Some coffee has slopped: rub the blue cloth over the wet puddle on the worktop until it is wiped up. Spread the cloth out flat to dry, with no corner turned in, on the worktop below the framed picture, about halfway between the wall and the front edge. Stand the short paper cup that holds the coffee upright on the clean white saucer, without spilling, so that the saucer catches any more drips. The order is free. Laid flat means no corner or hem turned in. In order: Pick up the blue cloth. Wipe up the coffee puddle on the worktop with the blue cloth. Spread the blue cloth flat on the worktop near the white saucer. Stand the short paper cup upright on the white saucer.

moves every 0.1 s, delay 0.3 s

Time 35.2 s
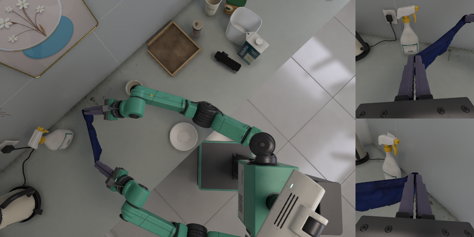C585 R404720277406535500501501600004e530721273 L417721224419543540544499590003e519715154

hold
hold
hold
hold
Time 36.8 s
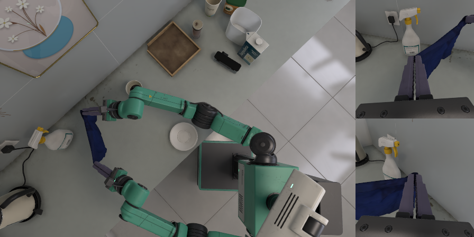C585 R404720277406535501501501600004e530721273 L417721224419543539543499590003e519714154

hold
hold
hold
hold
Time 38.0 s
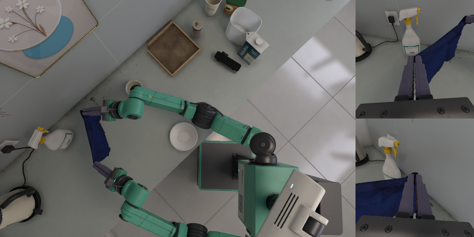C585 R404720277406535501501501600004e530721273 L417721224419543539543499590003e519714154

hold
hold
hold
hold
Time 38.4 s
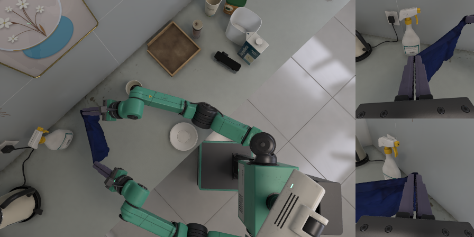C585 R404720277406535501501501600004e530721273 L417721224419543539543499590003e519714154

hold
hold
hold
hold
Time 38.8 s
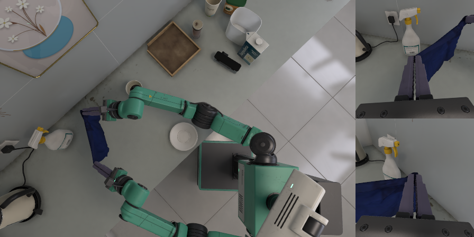C585 R404720277406535501501501600004e530721273 L417721224419543539543499590003e519714154

hold
hold
hold
hold
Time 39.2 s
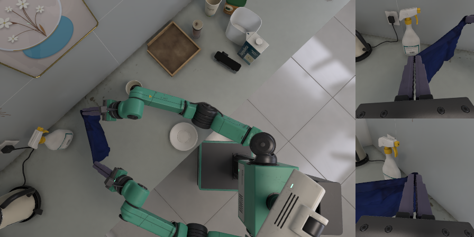C585 R404720277406535501501501600004e530721273 L417721224419543539543499590003e519714154

R508507501501497496500 L509506499498500496500
R515515503501494491500 L515513501496499492500
R521521505501493488500 L520518503494499489500
R524525507502492486500 L524522504493500488500e500493505
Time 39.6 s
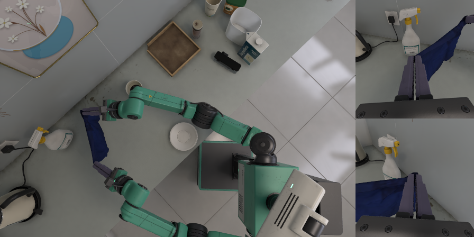C585 R405721277407536499499500600004e530721273 L418722224420545539543499590003e519714154

R528529507502491487500 L528526505494502489500
R532532506501491490500e513518511 L531529504496503492500
R533533506501492494500 L533532505498504496500
R533533507501493497500 L533532505499504498500
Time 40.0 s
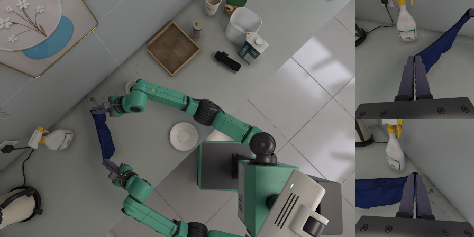C585 R414731280416553490488499599004e533722278 L427731227428560535543500590003e519714155

R534532507501494498500 L533532506499505499500
R534532507501494498500 L533532506499505499500
R533532507501493497500 L533532506500505499500
R533532507500493497500 L533532506500505499500
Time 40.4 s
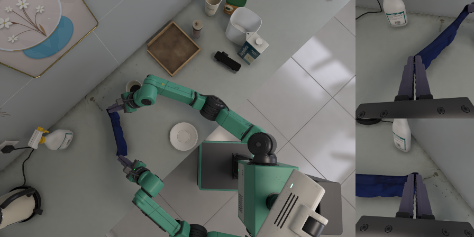C585 R427745283420558482478499597004e543734284 L440745230432563537549500587003e520724148

R533532507500494498500 L533532506500505499500
R533532507501494498500 L533532506500505499500
R533532507501494498500 L533531506499505500500
R533533506501493498500 L532531506499505500500
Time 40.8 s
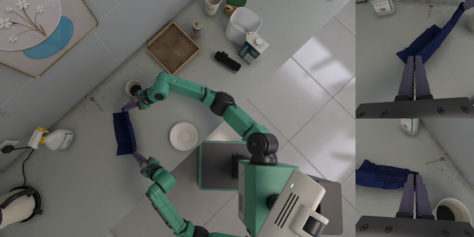C585 R440758286424560475469499595004e555740289 L454758233435564542555500584003e524733143

R533532507501493498500e523512500 L532531506500505499500
R532531507501494498500 L531530506500505499500
R528526505501496498500 L527525505
R524520504501497499500 L523519504500502500500
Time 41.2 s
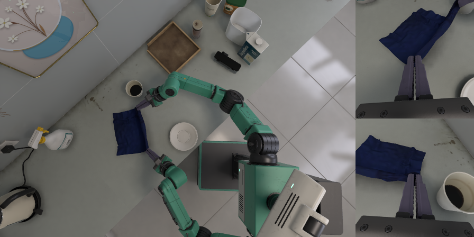C585 R454772289428562469460499592004e566745291 L467772236439564546561500580003e528741140

R521515504 L520514504
R520513504 L519512503500501500500
R518511504 L518511503
R516510503500500499522 L516509502500500500523
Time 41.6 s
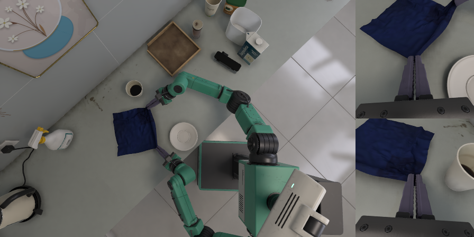C585 R464781291431564467456499590004e575748291 L477781238440564549563500577003e531746139

R510505501 L511505501
hold
R501500499500499500500
R501497499 L500497499
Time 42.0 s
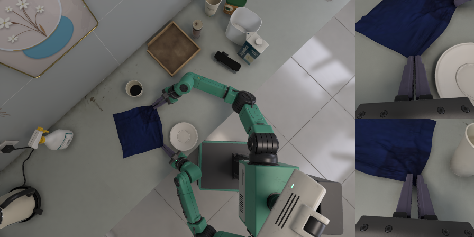C585 R470786293431564467456499590026e580749291 L483785240441564549564500577023e533748139

R503486500 L502486498
R506473501500501500500 L505472496
R508463503500503500500 L506462490500501500500
R507459504500505500500e507488509 L505459484499502499500
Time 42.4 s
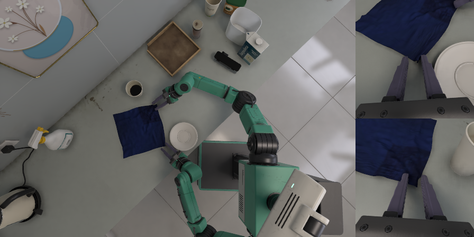C585 R470784293431564466455500589026e580748292 L483783240441564549564500577026e533748139

R505466506500510500500e508491507 L502465475499503499500
R503477507500514500500e510493505 L499474468500504499500
R503484507500516500500e510494504 L497479465500505499500
R503486508500517500500e509494503 L497481464499505500500
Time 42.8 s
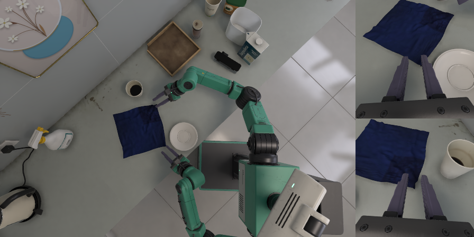C585 R473769295429564472463500593026e584744296 L485768233442565550566500575026e530743133

R503487509500517500500e506494503 L498483465499505500500
R503487509500517499500e504494504 L498483465499505499500
R503487508500517499500 L498483465499505499500
R504487508500516499500 L497483466500505499500
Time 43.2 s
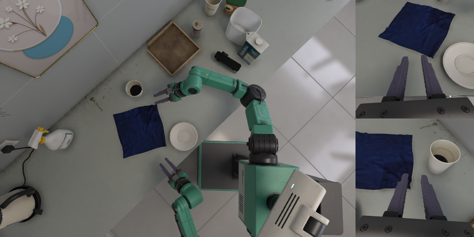C585 R473763299424564490487500599026e589741297 L484760219446566553571501571026e532738118

R504489506501514500500 L498486471500504499500
R503491505501511500500 L499489478
R502495503500506500500 L500494488499501500500
hold
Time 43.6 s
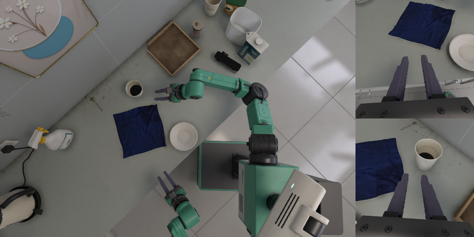C585 R475758303425565508510499599026e589739298 L483753205451567556576500565026e538733107

hold
hold
hold
hold
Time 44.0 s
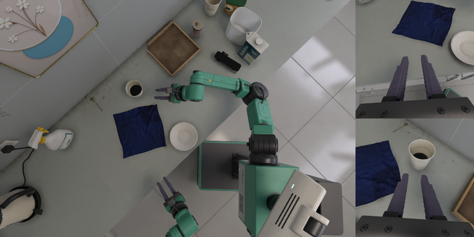C585 R475757304425565512516500599026e589738299 L482752202452567556576500565026e539732105

R502499498
R501499498 L501499499
R501498498
hold
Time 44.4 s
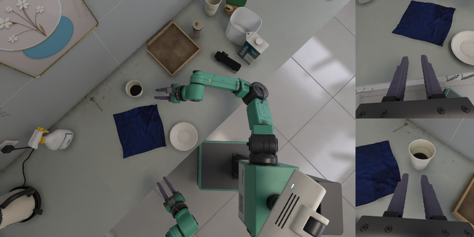C585 R475757304425565512515500599026e589738299 L482752202452567556576500565026e539732105

hold
hold
R496500502500500501519
R491502505500500502540
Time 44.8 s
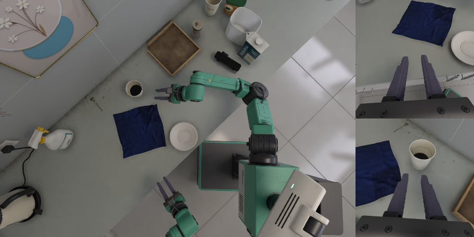C585 R475757303425565512515500599026e589738299 L482752202452567556576500565026e539732105

R485504508500500502540
R481506509500500503528
R479511510
R479516510501500502500
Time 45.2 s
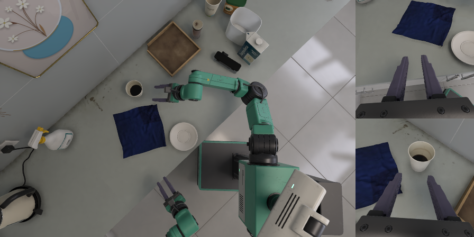C585 R471758305424564512515500599066e586738299 L482752202452567556576500565026e539732105

R481517510
R484515507
R491509503
hold
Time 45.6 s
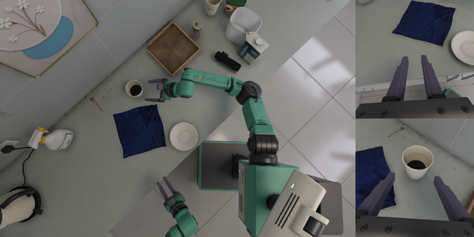C585 R462764310422562512515500599080e580738299 L482752202452567556576500565026e539732105

R502499499
hold
hold
hold
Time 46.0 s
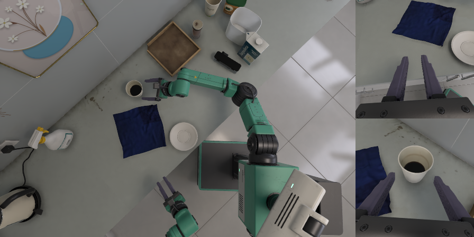C585 R459767311422562512515500599080e577739298 L482752202452567556576500565026e539732105

R501499500
R501499501
hold
hold
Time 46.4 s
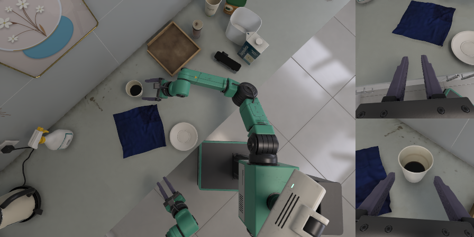C585 R459767311422562512515500599080e577739298 L482752202452567556576500565026e539732105

hold
R492506500
R484513502
R478516502
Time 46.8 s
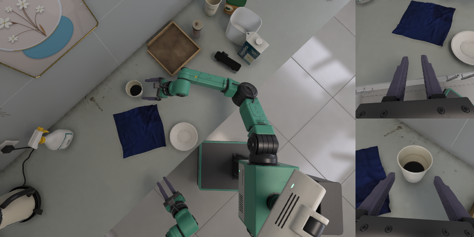C585 R459767312422562512515500599080e577739298 L482752202452567556576500565026e539732105

R478517502
R480515501
R483513501500499501500
R485511501
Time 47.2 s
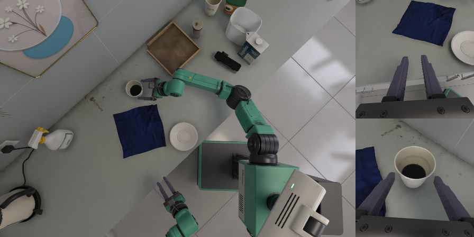C585 R450774313422562512515500599080e569742295 L482752202452567556576500565026e539732105

R487510501500500500500
R489509501
R490508501
R494504500
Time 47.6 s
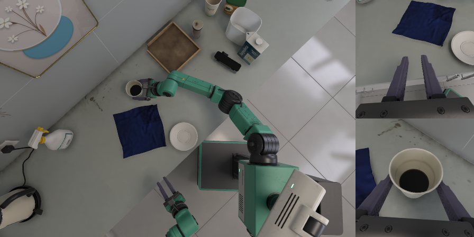C585 R443779314422562511514500599080e560743290 L482752202452567556576500565026e539732105

hold
L502499499
R502498499500500500497
hold
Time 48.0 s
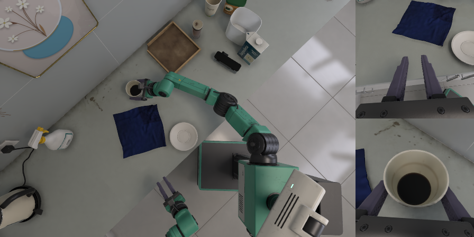C585 R440782314422562511514500599080e557743288 L482752202452567556576500565026e539732105

hold
R501499499500500501497
hold
R501499499500500500497
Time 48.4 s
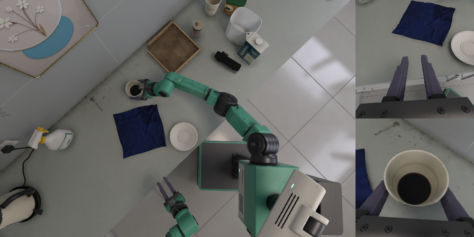C585 R440782314422562511514500599077e557743288 L482752202452567556576500565026e539732105

hold
hold
R501499500500500500497
hold
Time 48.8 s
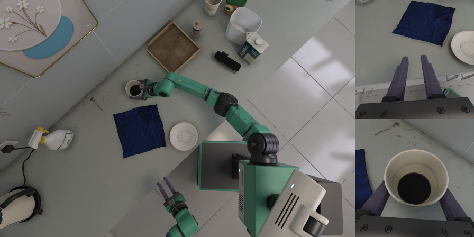C585 R440782314422562511514500599073e557744288 L483752202452567556576500565026e539732105

hold
R506485495501499500497
R511471489501497500500
R517464483500495501500
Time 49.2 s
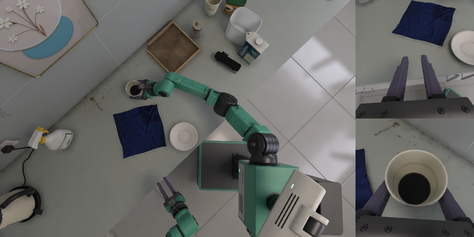C585 R440782314422562511514501599071e557744288 L482752202452567556576500565026e539732105

R522466478500492501500
R528476472500490500497e526497511
R532487467500488500500
R533494465500487500500
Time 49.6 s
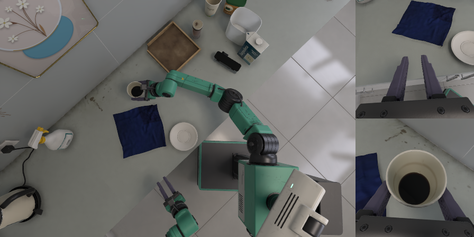C585 R446770308421561506507500600070e565741294 L482752202452567556576500565026e539732105

R534496464500486500500
R534497464500486500500
R535498464499486500497e527504499
R535498464499486500500e525507496
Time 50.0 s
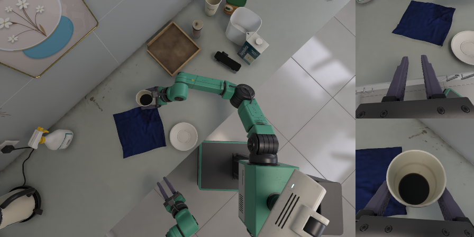C585 R460766294421561493490499599069e579740298 L482752202452567556576500565026e539732104

R535498464500486500500e524507494
R535497464500486500500e523506493
R535498464500486499500e522506492
R535498464500486499500
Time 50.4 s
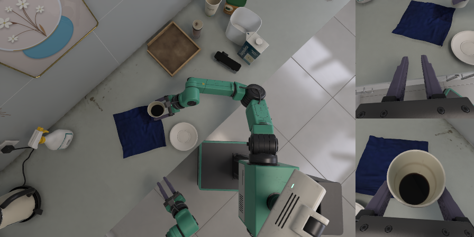C585 R474766279424561477471499596068e590742296 L482752202452567556576500565026e539732105

R535498464499486500500
R535500466499487500500
R533503468500488500500
R529508472500490500500
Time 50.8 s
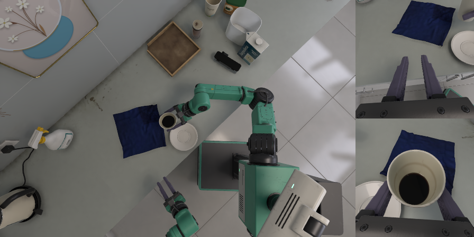C585 R488766265430561463453499588067e600744292 L482752202452567556576500565026e539732105

R524512476500493500500
R520514480499495500500
R517514484499496500500
R511509490
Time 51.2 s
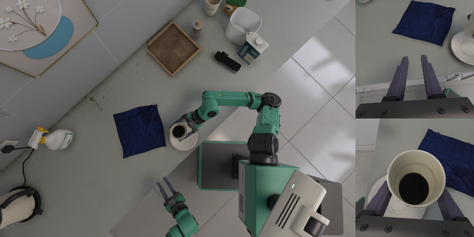C585 R500769253436561454441499581067e609746287 L482752202452567556576500565026e539732105

hold
hold
hold
R501505500500499499500
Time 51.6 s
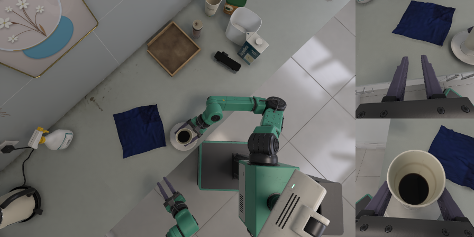C585 R505773249437561451438499579067e613747284 L483752202452567556576500565026e539732105

R502511500
R502513500
R502512501501500500500
R502509501
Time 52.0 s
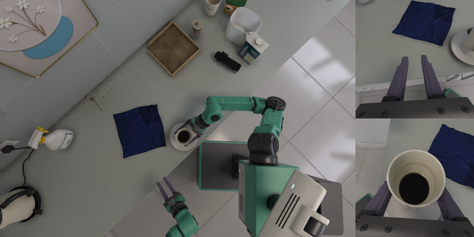C585 R505776249439561451437500578067e613747284 L482752202452567556576500565026e539732105

R502506500
R501503499
hold
hold
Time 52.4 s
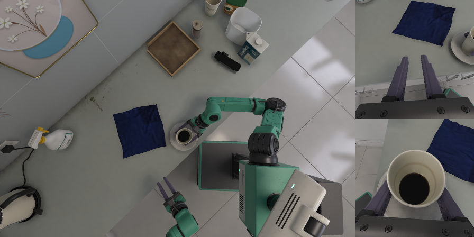C585 R505780249439562451437500578067e614748283 L482752202452567556576500565026e539732105

R501500500500500500513
hold
hold
hold
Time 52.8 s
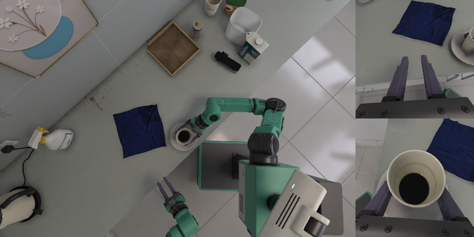C585 R505780249439562451437500578067e614748283 L482752202452567556576500565026e539732105

R502498500
R508492505
R516485511
R522479516
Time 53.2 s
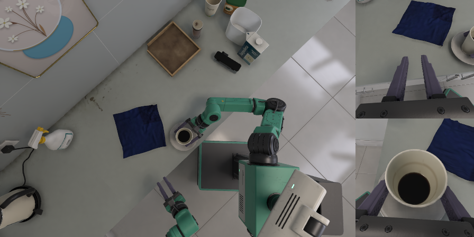C585 R505780249439562451437500578080e614748283 L482752202452567556576500565026e539732105

R524476518
R524475518e514500484
R523474518e509510479
R523471518e505509483
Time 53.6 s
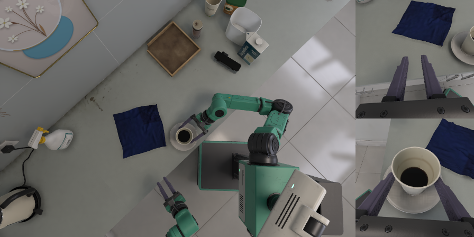C585 R513773256438562451438500578080e622744280 L483752202452567556576500565026e539732105

R522468516e501507489
R519470513e497507494
R514476510e496504499
R508486505
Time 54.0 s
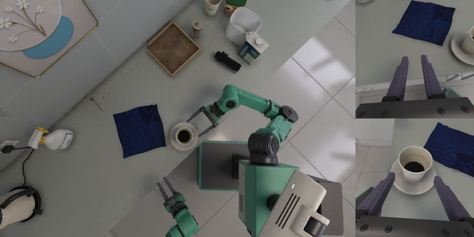C585 R523761263438562451438500578080e625747272 L482752202452567556576500565026e539732105

hold
R501499499499500500500
hold
hold
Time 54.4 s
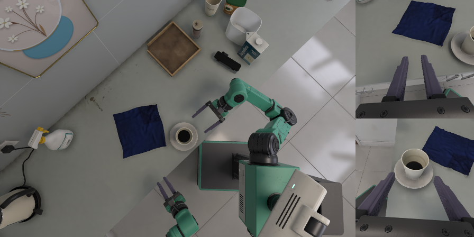C585 R527754266439562451438500578080e624748272 L482752202452567556576500565026e539732105

R501499500
hold
hold
hold
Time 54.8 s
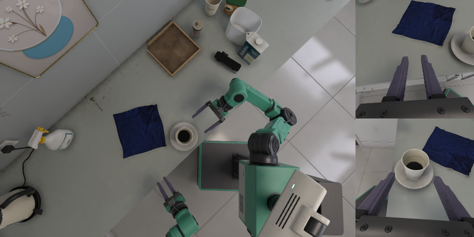C585 R527754266439562451438500578080e624748272 L482752202452567556576500565026e539732105

hold
hold
hold
hold
